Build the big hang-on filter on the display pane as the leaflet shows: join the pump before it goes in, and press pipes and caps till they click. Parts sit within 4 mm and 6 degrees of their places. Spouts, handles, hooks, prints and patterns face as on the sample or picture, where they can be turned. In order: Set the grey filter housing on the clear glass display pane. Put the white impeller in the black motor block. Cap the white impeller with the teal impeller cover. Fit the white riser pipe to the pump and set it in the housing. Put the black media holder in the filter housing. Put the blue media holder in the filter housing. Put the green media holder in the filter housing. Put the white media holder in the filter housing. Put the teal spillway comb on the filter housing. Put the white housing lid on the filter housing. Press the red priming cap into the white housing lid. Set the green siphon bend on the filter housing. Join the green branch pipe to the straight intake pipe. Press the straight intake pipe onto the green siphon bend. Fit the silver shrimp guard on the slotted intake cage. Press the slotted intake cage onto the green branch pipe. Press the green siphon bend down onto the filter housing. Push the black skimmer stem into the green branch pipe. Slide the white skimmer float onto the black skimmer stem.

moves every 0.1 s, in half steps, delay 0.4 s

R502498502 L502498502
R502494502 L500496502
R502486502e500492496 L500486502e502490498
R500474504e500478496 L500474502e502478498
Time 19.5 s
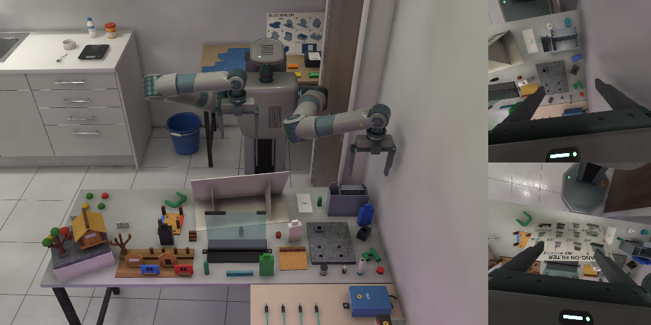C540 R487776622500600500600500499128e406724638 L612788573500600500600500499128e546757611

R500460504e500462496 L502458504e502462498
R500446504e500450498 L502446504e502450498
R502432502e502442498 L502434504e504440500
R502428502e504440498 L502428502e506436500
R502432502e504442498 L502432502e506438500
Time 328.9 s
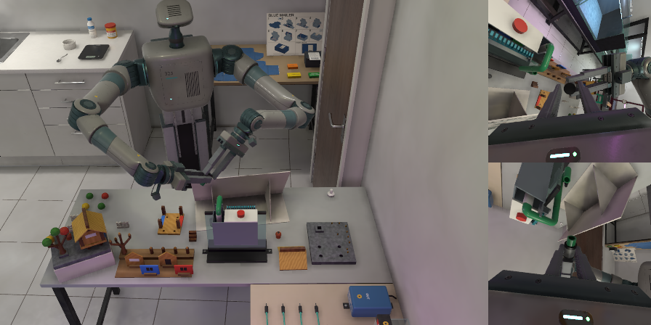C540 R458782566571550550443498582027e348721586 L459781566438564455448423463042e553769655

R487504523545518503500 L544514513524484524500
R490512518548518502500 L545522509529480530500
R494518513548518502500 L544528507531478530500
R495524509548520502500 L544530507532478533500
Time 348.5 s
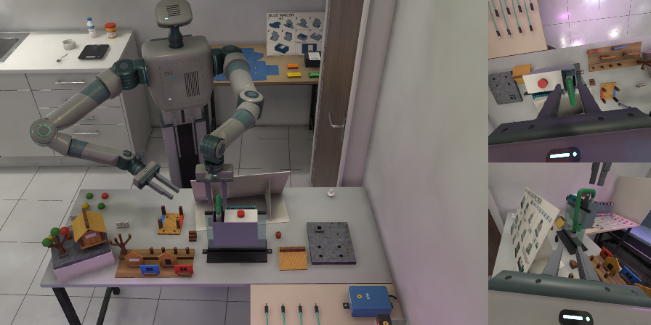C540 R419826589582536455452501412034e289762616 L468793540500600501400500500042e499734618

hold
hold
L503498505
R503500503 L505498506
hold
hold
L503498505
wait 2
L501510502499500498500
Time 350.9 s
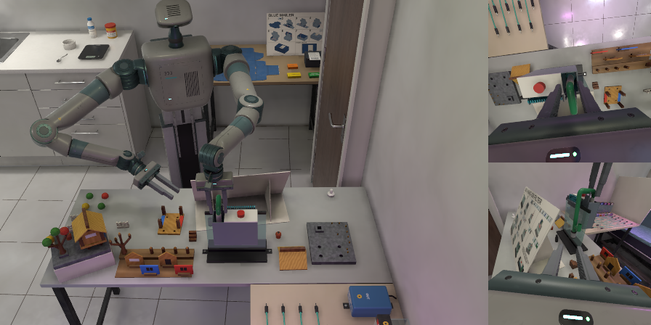C540 R419826589582535455452501412034e289762616 L468802539503600501400503498042e499739618

hold
L503498505499500502500
L502498507500504506500
L504498507500506508500
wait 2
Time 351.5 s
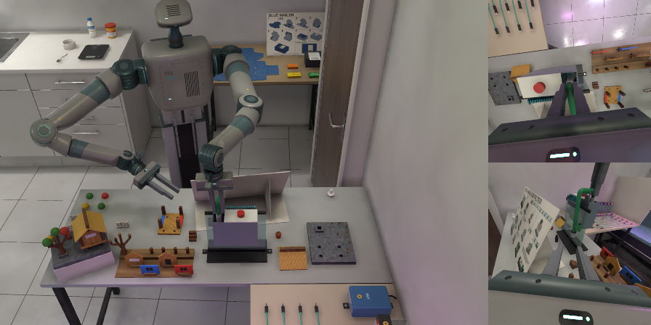C540 R419826589582535455452501412034e289762616 L468802539503600501400503498018e499739618

hold
hold
hold
hold
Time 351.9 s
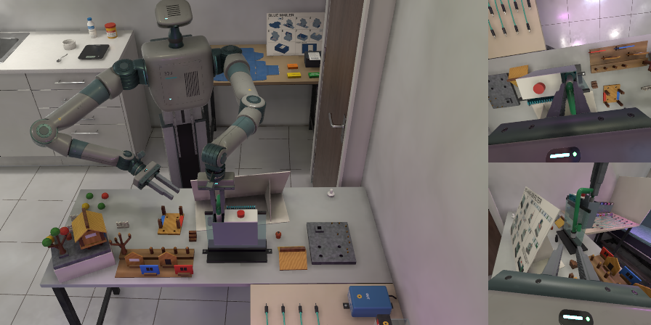C540 R419826589582536455452501412034e289762616 L469802540500600501400500501018e501740619

hold
L501498504503500497500
L499498504507498492500
hold
hold
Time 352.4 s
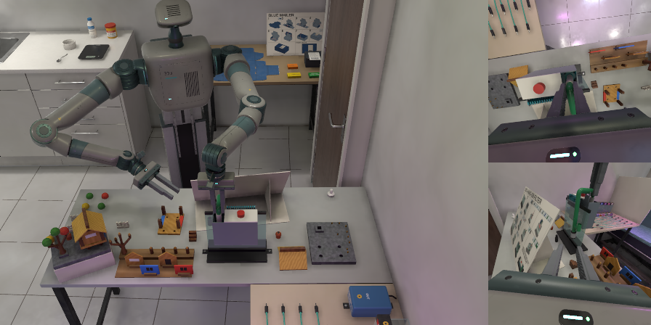C540 R419826589582535455452501412034e289762616 L468802540500600501400500501018e501740619

hold
hold
hold
L503498505
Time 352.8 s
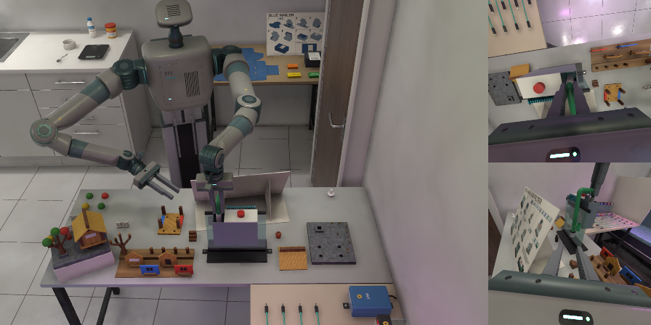C540 R419826589582535455452501412034e289762616 L468802540503600504400503500018e497739618

hold
hold
hold
L503502505
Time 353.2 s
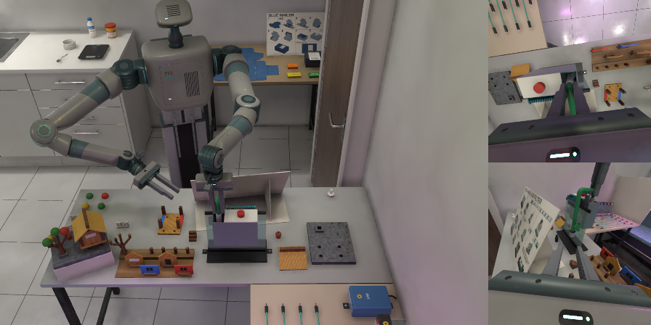C540 R419826589582536455452501412034e289762616 L468802540504600504400504500018e496739618

L503508505
L503514505
L503516505
L503518505
L502522507
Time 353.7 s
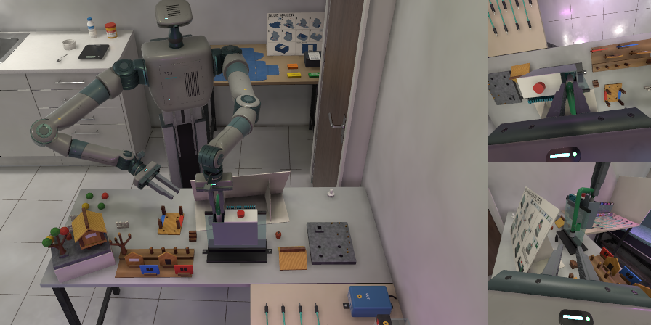C540 R419826589582535455452501412034e289762616 L468802540504600504400504500018e496739618

hold
R502500501
L503516505
L503508505
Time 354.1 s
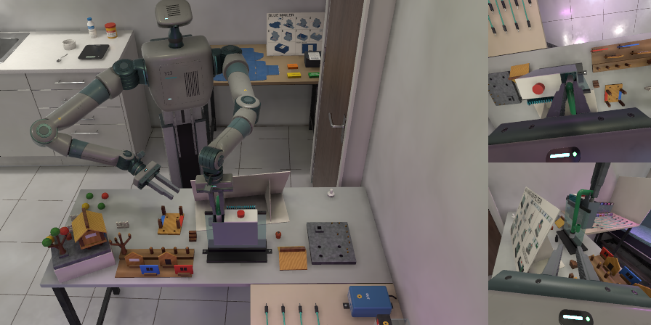C540 R419826589582535455452501412034e289762616 L468804540504600504400504500018e496740618

L501500504
L501496504
L503494505
hold
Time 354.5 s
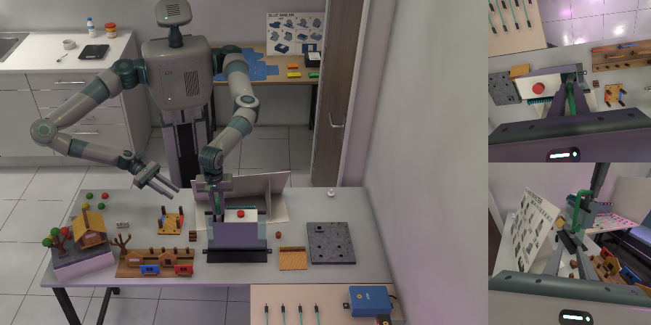C540 R419826589582535455452501412034e289762616 L468804540504600503400504500018e495740618

hold
hold
L500496506
hold
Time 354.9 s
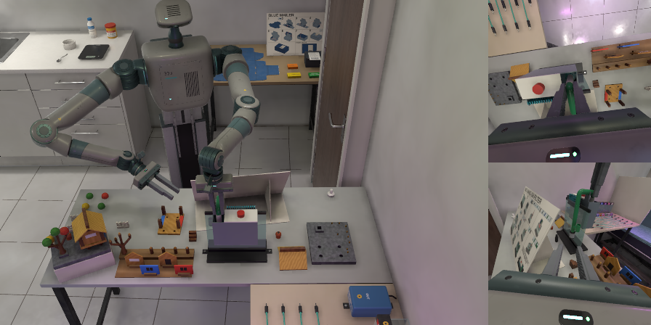C540 R419827589582536455452501412034e289762616 L468804540504600504400504500018e496739618

hold
R501492502494500500509 L501498504500500500524
R501484502489498501500 L503496505
R503470503479496502500 L501490504
R504458501470492503500 L501478504
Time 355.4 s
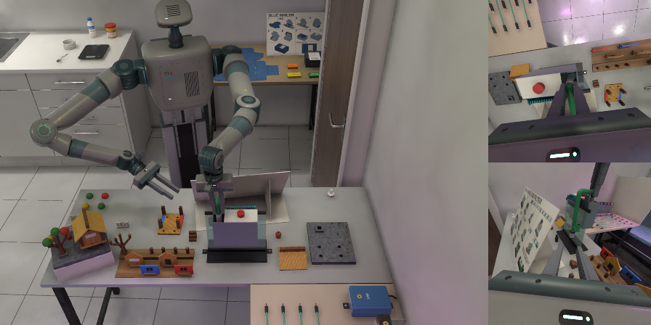C540 R419826589582535455452501412034e289762616 L468803540504600504400504500018e496739618

R503448503461490503500 L503462503
R503440503457488504500 L511448505
R501436502453486505500 L528440511
R504432501450486506500e491480503 L551438518
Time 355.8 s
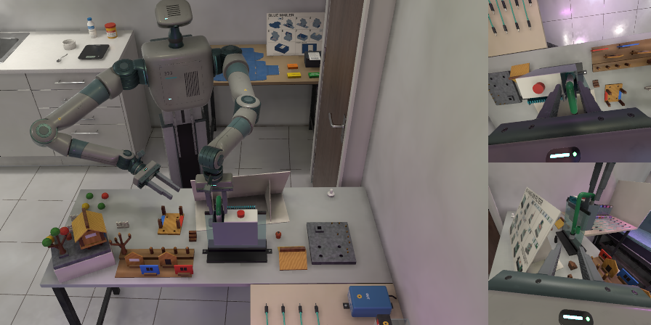C540 R419825589582534454453497412043e289762617 L468803540504600504400504500042e496739618

R503432503450486506500 L580444526
R505432504450486506500 L605452534
R505434504451488504500 L623458537
R503432503451488504500 L630462539
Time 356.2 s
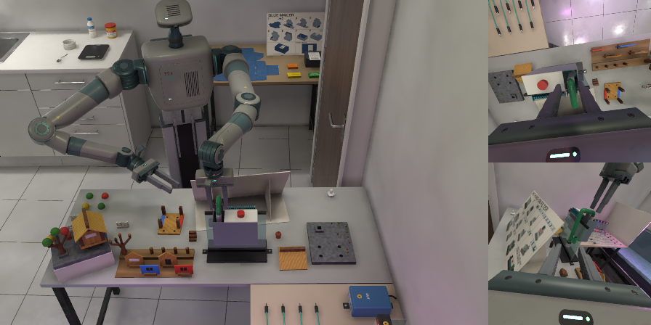C540 R419816589585525453458476412043e287761618 L469796540504600504400504500042e497735618

R503432505451488504500 L632464542
R502432507451486504500 L633464542
R502432507451488504500 L634464540
R503434505449488503500 L634464540e573492541
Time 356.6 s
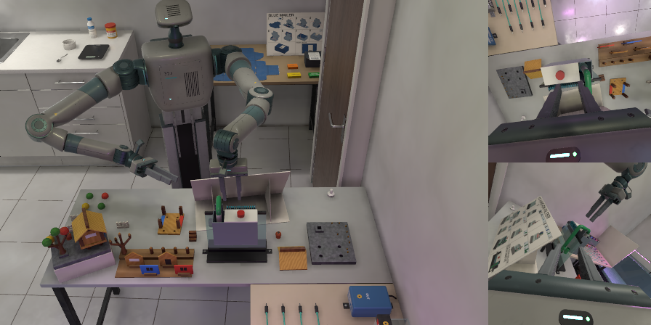C540 R420806589588515454466451419043e285757619 L484788544504600503400504500042e511732622

R503434505449490501500e496482501 L626468538
R503432505449490501500e495484503 L613472534
R502432507450490500500e496482501 L588478528
R502434507450490500500e496484501 L563484521
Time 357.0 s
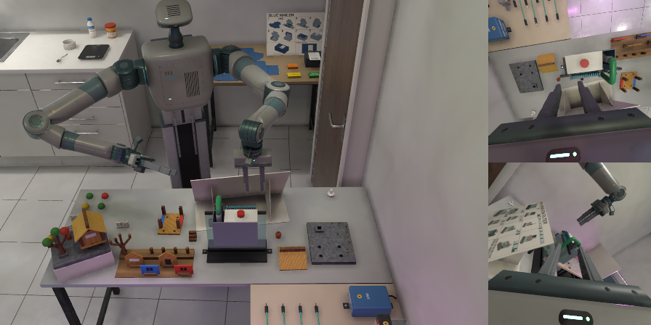C540 R420794589591504458473428436043e282755622 L508782550504600503400504500042e530729630

R502434507450490500500e498488501 L535488515
R502434507449490501500e498486501
R502434507449490501500
R502434509449490501500
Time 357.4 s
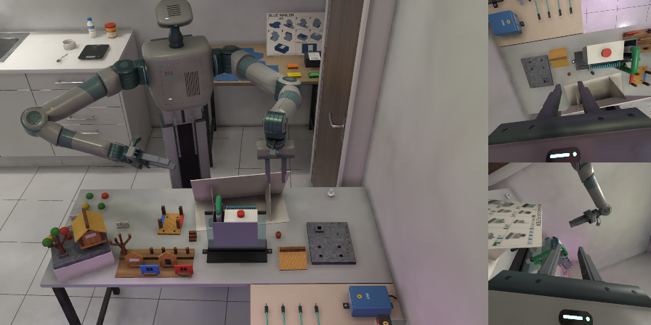C540 R420784589593495463477414454043e281752623 L524778555503600504400503500042e537728635

R502434509450490500500
R502434509448490499500
R502436509449490497500
R502436509449492495500
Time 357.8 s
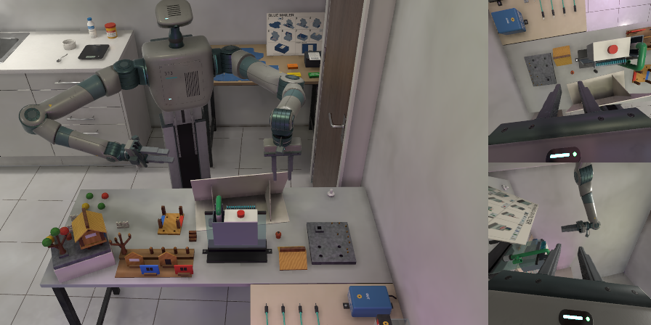C540 R420773590595485472479404482043e279749624 L528777556504600504400504500042e539727636

R502436509449492495500
R502434509450492493500e511476485
R503436509449490495500
R505438510450490493500
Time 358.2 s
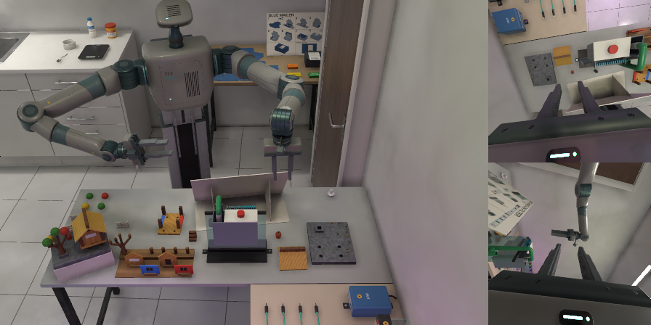C540 R420763591596478483479403508043e279746624 L528777556504600504400504500042e539727636

R512448508449492495500
R519458506452492494500
R532470504452492494500
R542482500452490494500
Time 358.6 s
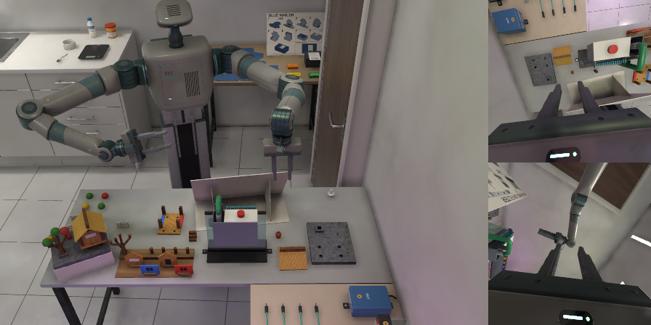C540 R420753592596472494475409534043e280742622 L528777556504600504400504500042e539727636

R551490499450490493500
R556496496450492493500e569496437
R557498496450492491500
R557498496451490489500
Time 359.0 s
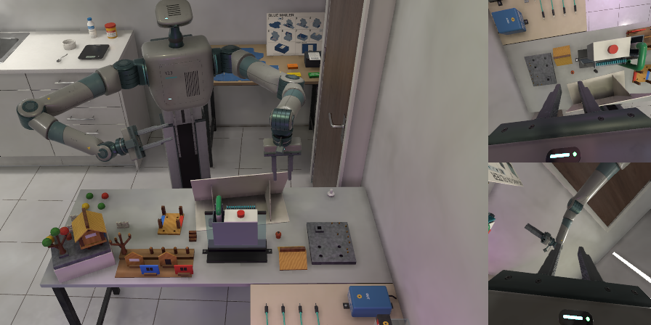C540 R424746592595469507470423556043e285741616 L528777556504600504400504500042e539727636

R557498496452490487500
R557498496452490487500
R557500496452490487500
R556498496452490487500
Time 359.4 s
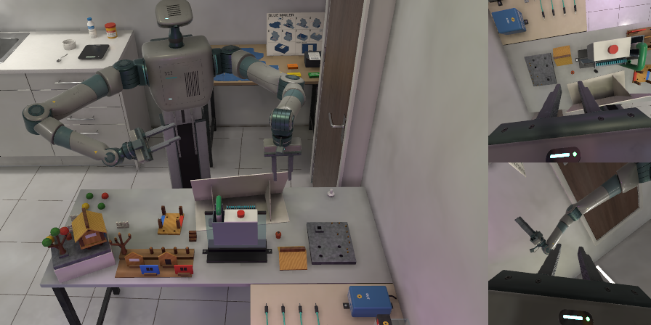C540 R431746591593469519465439571043e293740609 L528777556504600504400504500042e539727636

R556500496452490487500
R556502496452490487500
R556502496452488487500
R556502496453488488500e589488462
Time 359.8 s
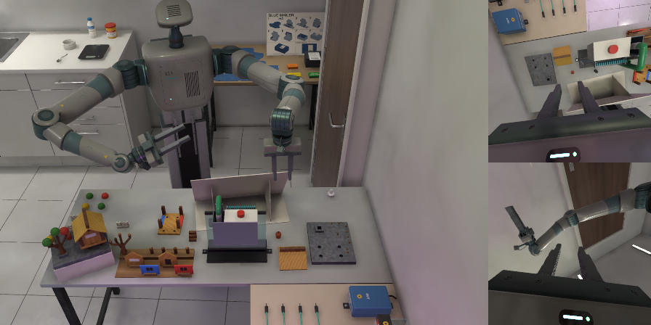C540 R441746590589470535456467583043e308741599 L528777556504600504400504500042e539727637

R556502494453488488500
R556502494453488488500
R556502496452488486500
R556502496455486484500
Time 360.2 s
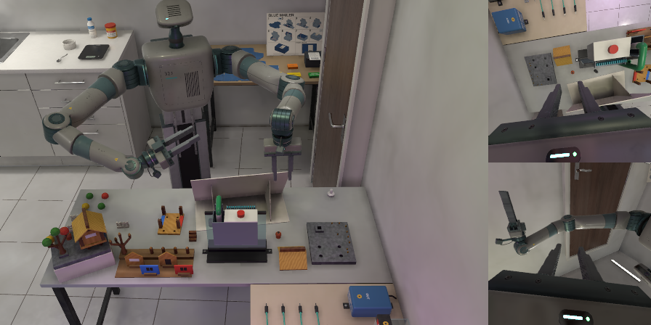C540 R449746589585474546450490586043e318741594 L528777556504600504400504500042e539727637

R554502495455484484500
R554504493455484484500
R554504493455484484500
R552506495455484484500
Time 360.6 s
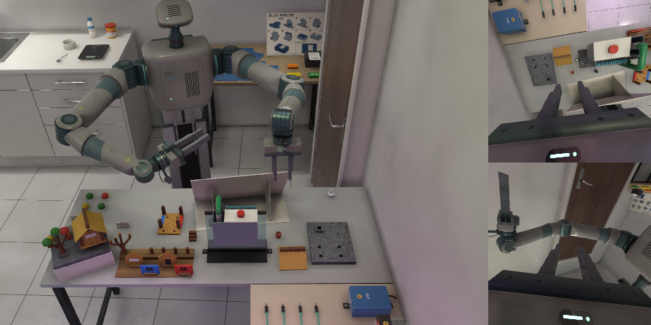C540 R458747588579482558444516581043e331738589 L528777556504600504400504500042e540727637

R547512495455484482500
R541520496455482482500
R530532497455482482500e592496501
R521544498455482484500
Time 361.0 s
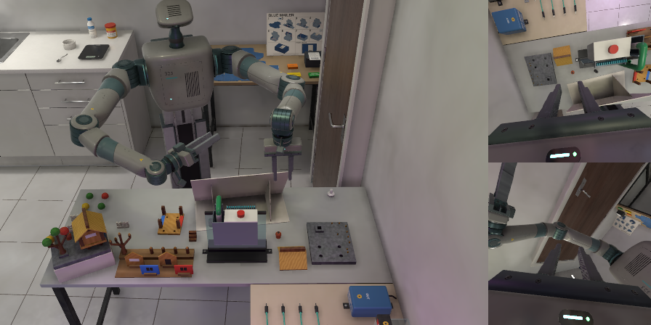C540 R467748586572491569440540569043e347737585 L528777556504600504400504500042e540727637

R515554500457482485500
R510560501457480485500
R508564502457478485500
R508564502457476483500
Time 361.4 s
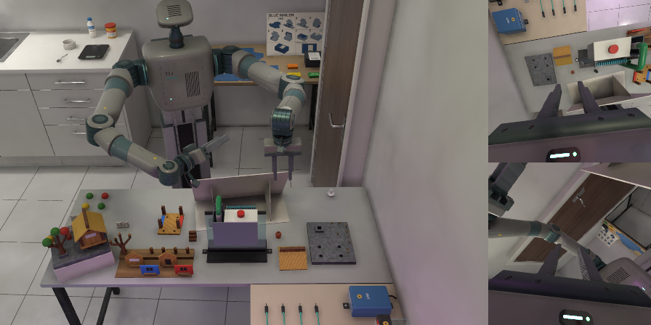C540 R474751585565503576439561550043e362736584 L528777556504600504400504500042e540727637

R508564502459476483500
R506564500458476485500
R506564500458476485500
R504564499457474485500
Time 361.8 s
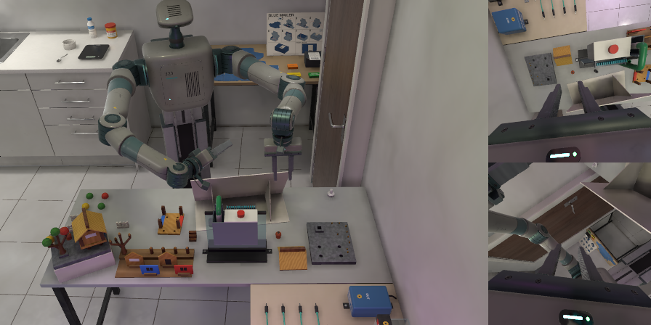C540 R476760584557516581441576526043e372737585 L528777556504600504400504500042e540727637

R506564500457474485500
R507564498458474485500
R506564500458474485500
R504560499460474486500
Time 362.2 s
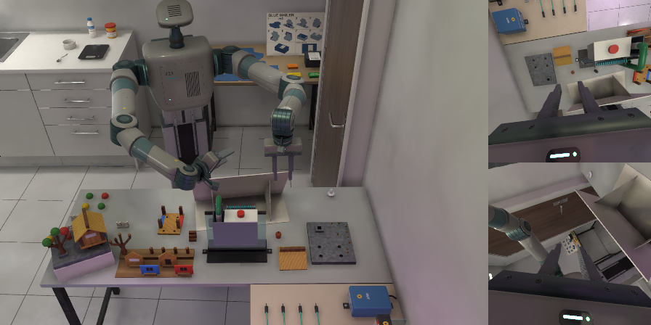C540 R478771584548531582446584500043e382738586 L529777556504600504400504500042e540727637

R502542499472482489500
R500522500
hold
hold
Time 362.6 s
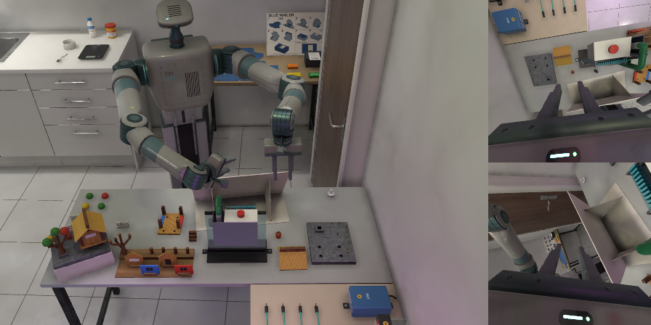C540 R479781583539546580456585473043e391739588 L529777556504600504400504500042e540727637

R495500503498500499500
hold
hold
hold
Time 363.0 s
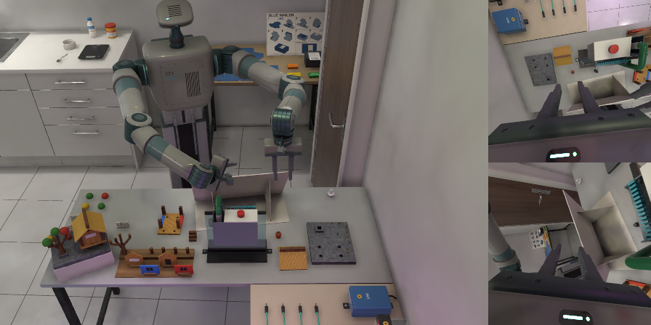C540 R480787583535553577462583460043e394739589 L529777556504600504400504500042e540727637

hold
hold
R492496506 L494498500
hold
hold
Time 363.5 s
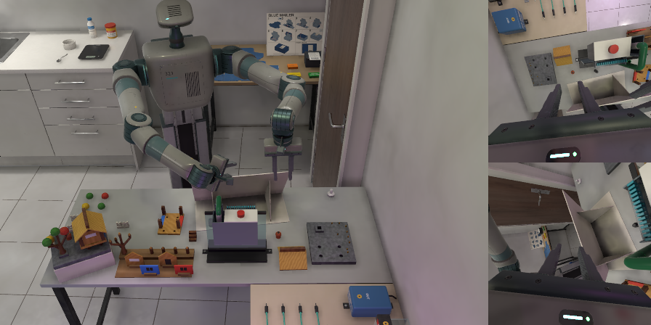C540 R480787583535554576462583459043e393739589 L529777556504600504400504500042e540727637

hold
hold
R497502503498498499500
R499518502489490497500
R500538500476480495500
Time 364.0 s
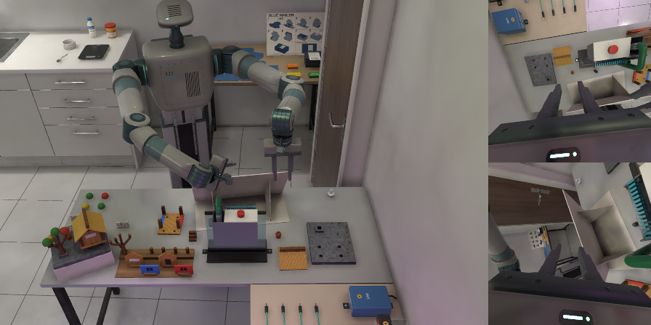C540 R479787583535554576462583459043e392739589 L528777556504600504400504500042e539727636

R502554499467474492500
R505562497463470491500
R506562495461468490500e549496517
R506562493461468490500e543496517
R506562493459468490500
